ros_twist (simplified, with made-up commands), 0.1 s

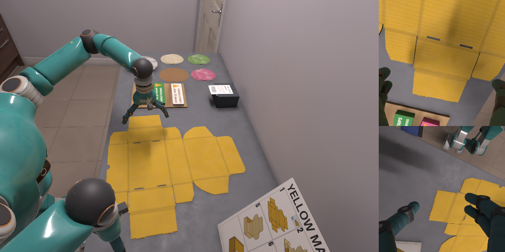R 366 -297 965, 1 21 -98, -24 95 21, 75, tips 0 -46 145, 12 45 147, -12 45 147. L 517 163 884, 0 0 -100, -100 -8 0, 126, tips 0 89 137, 12 -87 138, -12 -87 138. Base. Camera 434 -552 1537, 26 67 -69, 95 -29 8

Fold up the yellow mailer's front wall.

right_twist: {linear: {x: 0.029, y: 0.013, z: -0.035}, angular: {x: 0.08, y: -0.39, z: 1.49}}
right_gripper: {position: 0.075}
right_thumb: {thumb_x: 0.000, thumb_y: 0.000, thumb_z: 0.000}
right_index: {index_x: 0.000, index_y: 0.000, index_z: 0.000}
right_middle: {middle_x: 0.000, middle_y: 0.000, middle_z: 0.000}
left_twist: {linear: {x: 0.000, y: 0.000, z: 0.000}, angular: {x: 0.00, y: 0.00, z: 0.00}}
left_gripper: {position: 0.126}
left_thumb: {thumb_x: 0.000, thumb_y: 0.000, thumb_z: 0.000}
left_index: {index_x: 0.000, index_y: 0.000, index_z: 0.000}
left_middle: {middle_x: 0.000, middle_y: 0.000, middle_z: 0.000}
cmd_vel: {linear: {x: 0.000, y: 0.000}, angular: {z: 0.00}}
